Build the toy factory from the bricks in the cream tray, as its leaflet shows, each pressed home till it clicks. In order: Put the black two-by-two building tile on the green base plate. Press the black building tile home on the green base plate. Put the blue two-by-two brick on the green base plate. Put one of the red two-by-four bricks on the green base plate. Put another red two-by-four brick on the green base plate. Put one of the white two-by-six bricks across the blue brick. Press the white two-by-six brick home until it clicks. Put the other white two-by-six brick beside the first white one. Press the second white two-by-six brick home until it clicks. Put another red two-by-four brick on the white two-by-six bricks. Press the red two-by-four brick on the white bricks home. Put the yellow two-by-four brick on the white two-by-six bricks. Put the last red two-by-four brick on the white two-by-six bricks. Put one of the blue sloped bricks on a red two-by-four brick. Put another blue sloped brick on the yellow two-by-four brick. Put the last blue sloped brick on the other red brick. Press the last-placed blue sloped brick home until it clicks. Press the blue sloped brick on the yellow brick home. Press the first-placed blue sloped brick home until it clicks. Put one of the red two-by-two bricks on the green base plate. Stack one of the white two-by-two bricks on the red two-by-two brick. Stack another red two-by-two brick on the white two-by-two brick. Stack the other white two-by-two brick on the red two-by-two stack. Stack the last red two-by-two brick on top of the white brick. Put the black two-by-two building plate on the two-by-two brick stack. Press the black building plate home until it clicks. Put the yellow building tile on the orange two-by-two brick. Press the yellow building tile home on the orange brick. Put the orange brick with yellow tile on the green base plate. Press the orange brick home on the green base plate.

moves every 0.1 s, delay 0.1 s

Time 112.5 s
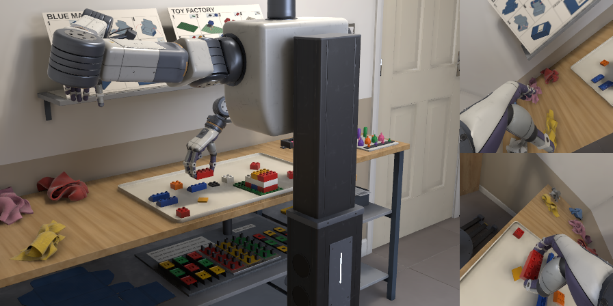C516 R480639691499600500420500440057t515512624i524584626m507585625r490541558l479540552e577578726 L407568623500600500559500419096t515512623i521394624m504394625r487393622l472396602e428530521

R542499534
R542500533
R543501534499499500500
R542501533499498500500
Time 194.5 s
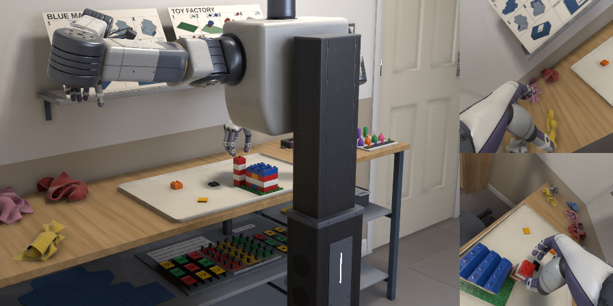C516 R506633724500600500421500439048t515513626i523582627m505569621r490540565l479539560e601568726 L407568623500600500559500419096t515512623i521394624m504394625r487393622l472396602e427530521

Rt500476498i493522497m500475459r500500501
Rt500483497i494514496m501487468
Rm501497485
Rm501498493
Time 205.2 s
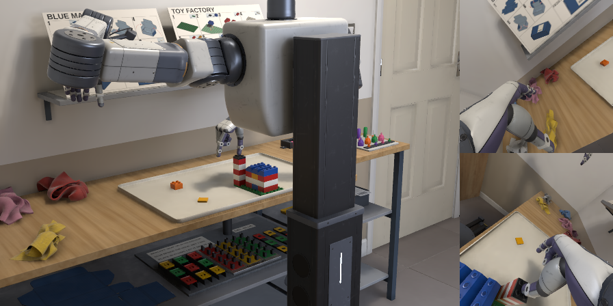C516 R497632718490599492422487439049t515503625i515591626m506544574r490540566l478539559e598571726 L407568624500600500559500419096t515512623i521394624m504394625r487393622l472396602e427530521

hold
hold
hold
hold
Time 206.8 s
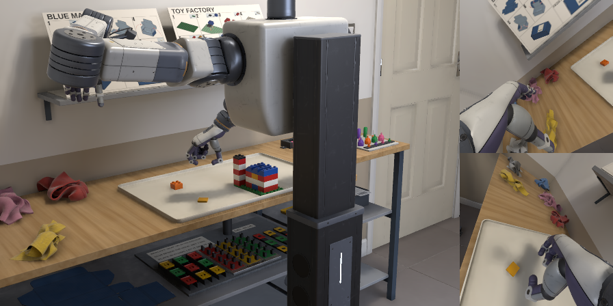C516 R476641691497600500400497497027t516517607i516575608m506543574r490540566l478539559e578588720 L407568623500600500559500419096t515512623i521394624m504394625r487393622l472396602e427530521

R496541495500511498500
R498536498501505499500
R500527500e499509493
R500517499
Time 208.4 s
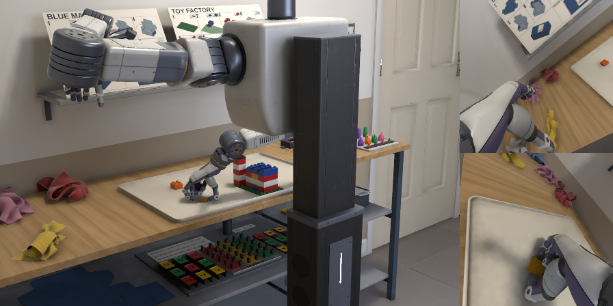C516 R474667689500600500401500511027t516518606i516576607m506544575r490540566l478539559e575599711 L407568623500600500559500419096t515512623i521394624m504394625r487393622l472396602e427530521

Rt501505500i501495500
hold
Ri500495500
Rt500502500i500495500
Ri500495500
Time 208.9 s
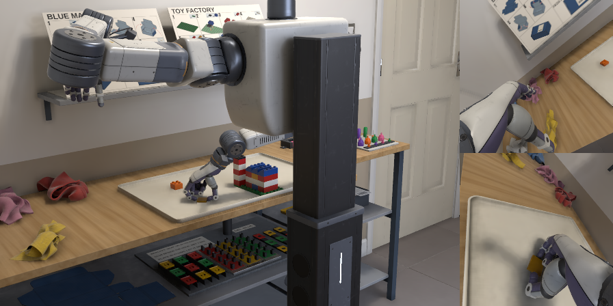C516 R474667689500600500401500511019t517523606i517569607m506544575r490540566l478539559e575599711 L407568623500600500559500419096t515512623i521394624m504394625r487393622l472396602e427530521

Rt500498500i501495500
Rt499496500i500498500
Rt500502499m500500499
Rt500506499i500497499m500500497r500501498l501500498
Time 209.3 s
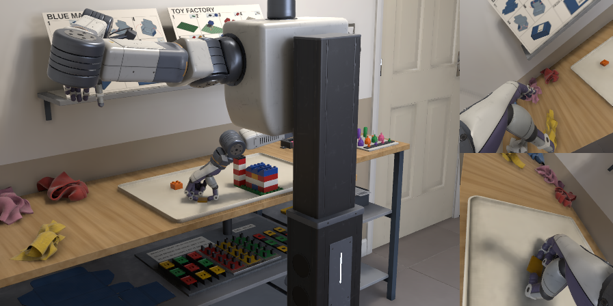C516 R474667689500600500401500511019t516521606i517566608m506544574r490540566l478539559e575599711 L407568623500600500559500419096t515512623i521394624m504394625r487393622l472396602e427530521

Rt501508499i501495498r500500497
R499494501500501500500m500500497r500500497l501500497
R498484503500502500500t501506498i501493497m500500497r500500497
R493478510500507501500t500507498m500500497r500500497l500500498
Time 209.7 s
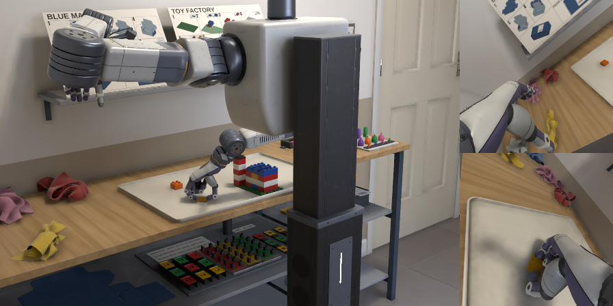C516 R474664690500600500401500513016t517524607i517566608m506544570r490540562l479539556e575599712 L407568623500600500559500419096t515512623i521394624m504394625r487393622l472396602e427530521

R486479518500513500500m500500497r500500497l500500498
R482484524500517500500m500500497r500500497l500501498e485499499
R480489526500519500500e482501497
R480495526500519500500t500506497m500500497r500501498l500501498e482504495
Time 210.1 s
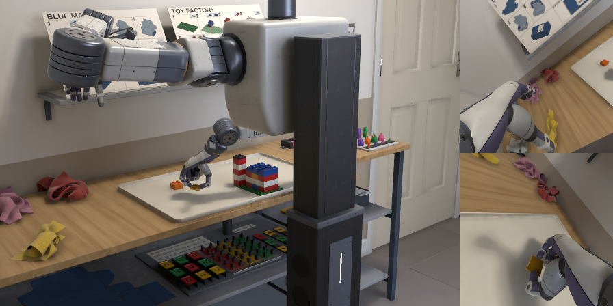C516 R467657699500600500406500535016t517524608i517566608m506544567r491540559l479540554e570598712 L407568623500600500559500419096t515512623i521394624m504394625r487393622l472396602e427530521

R481498525500519500500e480506493
R481499525501519500500i501493498m500500497r499501498l500501498e479505492
R481499525501519500500e477503491
R481499525500519500500e476502491
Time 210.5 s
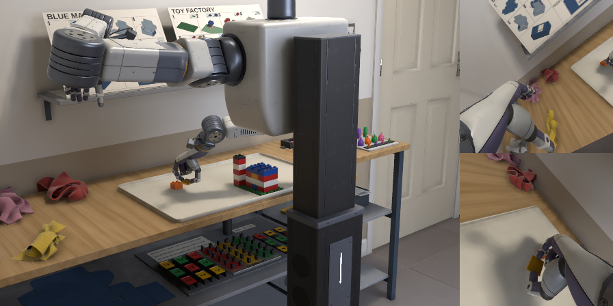C516 R459656710500600500420500560015t517525607i517567608m506544563r490541557l478541552e561600709 L407568623500600500559500419096t515512623i521394624m504394625r487393622l472396602e427530521

R481500526500519500500i501492497m500501499r500502499l500501499e474501492
R482501525500517500500e475499492
R483502522501514500500e476498492
R487505516501510500500
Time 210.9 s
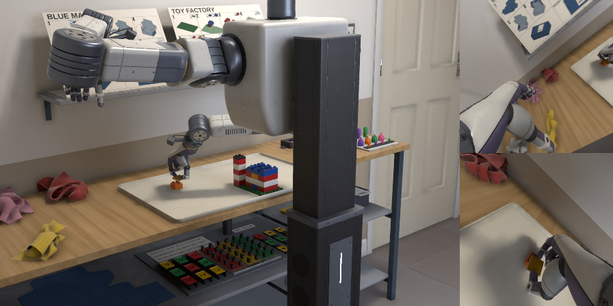C516 R451657720500600499437501578016t517525607i517567608m506545563r490543556l478542551e551600705 L407568623500600500559500419096t515512623i521394624m504394625r487393622l472396602e427530521

R492508510501506500500
R496507505
R499504502500501501500
hold
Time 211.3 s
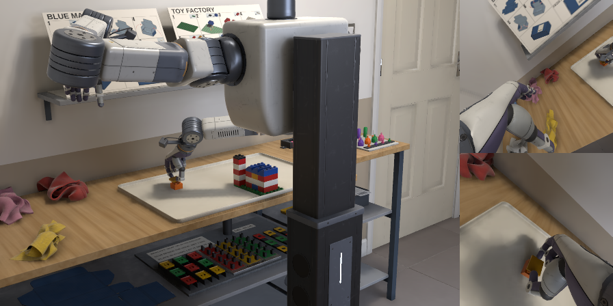C516 R449659723500600500441500581016t517525607i517567608m506545563r490543556l478542551e547600704 L407568623500600500559500419096t515512623i521394624m504394625r487393622l472396602e427530521

R501500500500500500500
hold
R500501500498500500500
R501502501494500501500
R502503502493500501500
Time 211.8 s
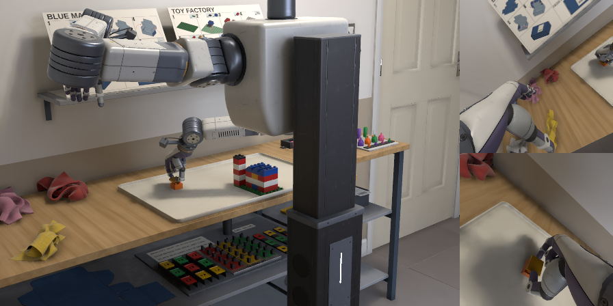C516 R449659723499600497441502581016t517525607i517567608m506545563r490543556l478542551e548600704 L407568623500600500559500419096t515512623i521394624m504394625r487393622l472396602e427530521

R502503501t499506497
R501503500
R501502499
R501501499
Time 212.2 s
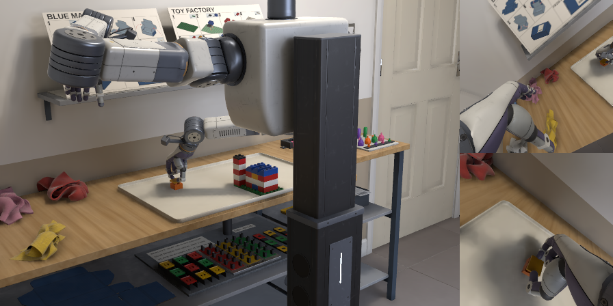C516 R450661723498600492441505581016t517525607i517567609m506545563r490543556l478542551e548600704 L407568623500600500559500419096t515512623i521394624m504394625r487393622l472396602e427530521

R502501500
hold
R501501501
R500501502
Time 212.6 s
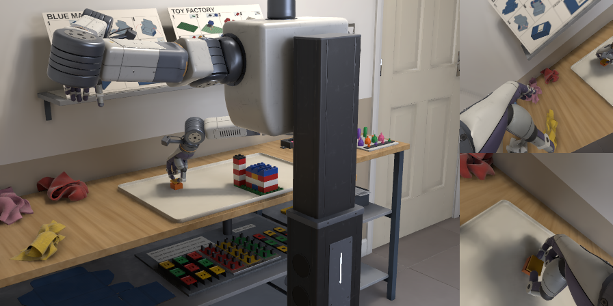C516 R450661723498600492441505581016t517525607i517567609m506545563r490543556l478542551e549600704 L407568623500600500559500419096t515512623i521394624m504394625r487393622l472396602e427530521

R499501501
R499502501
R500502500
hold
hold
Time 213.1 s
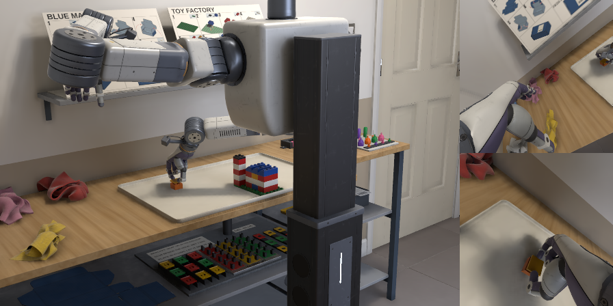C516 R450661724498600492441505581016t517525607i517567609m506545563r490543556l478542551e549600704 L407568623500600500559500419096t515512623i521394624m504394625r487393622l472396602e427530521

R500501500500501500500
R500500500500502500500
R499500500
R499500499
R499500498
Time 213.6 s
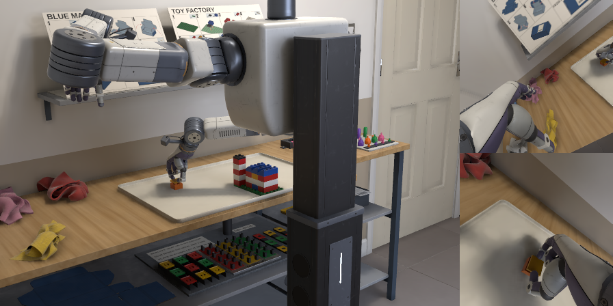C516 R450661724498600492443505582016t516525607i517567609m506545563r490543556l478542551e548600704 L407568623500600500559500419096t515512623i521394624m504394625r487393622l472396602e427530521

R500501498
R501501499
R502501500
R501501501
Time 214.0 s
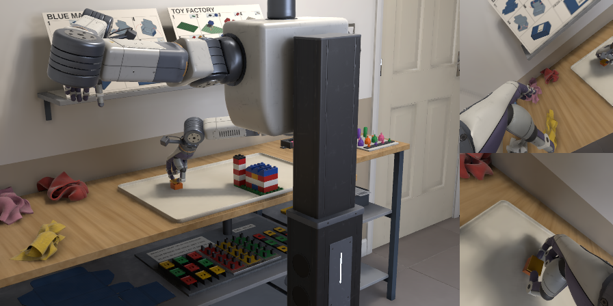C516 R450661723498600493443505582016t517525607i517567609m506545563r490543556l478542551e549601703 L407568623500600500559500419096t515512623i521394624m504394625r487393622l472396602e427530521

R500501502
hold
R499501501
R499501500
hold
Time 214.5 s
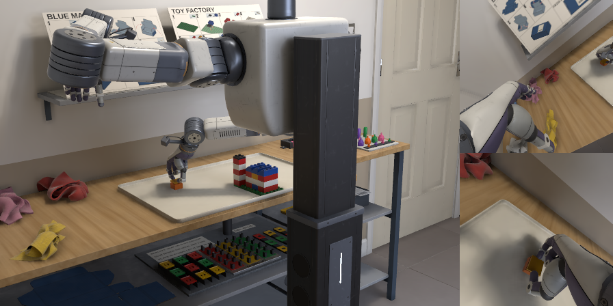C516 R450661723498600493443505582016t516525607i517567609m506545563r490543556l478542551e548601703 L407568623500600500559500419096t515512623i521394624m504394625r487393622l472396602e427530521

hold
Rt499503498i501496498
R500500500t501500500i500499500
R500499500t500498500i500502500
R500497500t499495500i499504500
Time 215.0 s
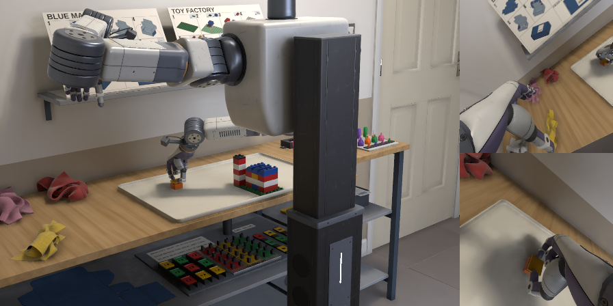C516 R450661723498600493443505582016t517525607i517567609m506545563r490543556l478542551e548601704 L407568623500600500559500419096t515512623i521394624m504394625r487393622l472396602e427530521

R499489500501500500500t497490502i498512499m500499503r500499502l500499501
R498481502502500501500t499486509i498519512m500499507r500497503l501497503
R495476507506500503500t500485516i499519517m500499508r500498506l500498504
R491478512510501504500t501488514i500512513m500500506r500499504l500500505e497492506
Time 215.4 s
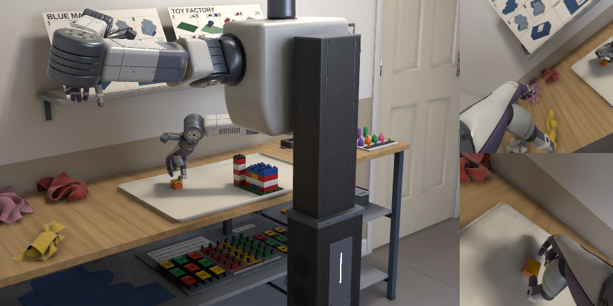C516 R450655724497600495443503582037t515512614i515584617m506544568r490541558l478540553e549599705 L407568623500600500559500419096t515512623i521394624m504394625r487393622l472396602e427530521

R488486515511501503500t502493507m500500505r500500503l501499505
R488496515509500503500t501498502r500500502l501499504
R490502513506500502500t501499500r500500502
R494504509504500501500t499499500r500500502
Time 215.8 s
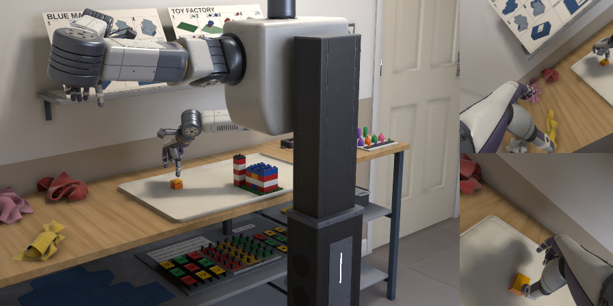C516 R445650731493599509444488582050t516503625i515592625m506543574r490540563l479539558e546597706 L407568623500600500559500419096t515512623i521394624m504394625r487393622l472396602e427530521

R497504504r500500502l500500501
R500505501r500500502
R500506500t499500500
R500507499
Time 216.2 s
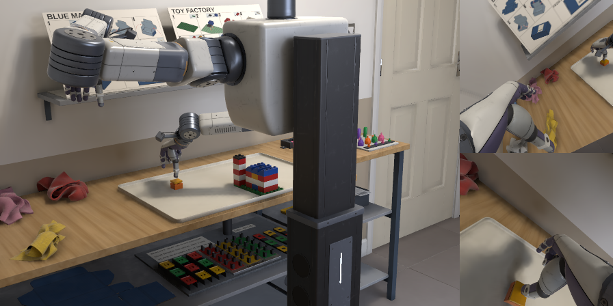C516 R444652733492599511444486581051t515502624i515592625m506543574r490540565l479539560e545598705 L407568623500600500559500419096t515512623i521394624m504394625r487393622l472396602e427530521

R500509499
R500511500
R501514501
R501516501t501501500
